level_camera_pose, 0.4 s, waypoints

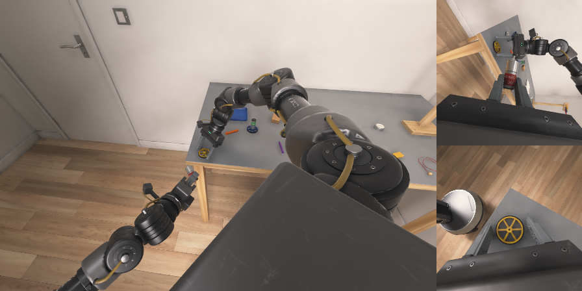R -68 658 580, -43 84 -33, -61 0 79, 72. L -88 540 356, 33 35 88, 55 -83 12, 23. Camera 674, 0 73 69, 100 0 0
R483665395457584467439500579072 L478635339533535588555417512023

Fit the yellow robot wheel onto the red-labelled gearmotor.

R483665395457584467439500579049 L478635339534535588555417512000
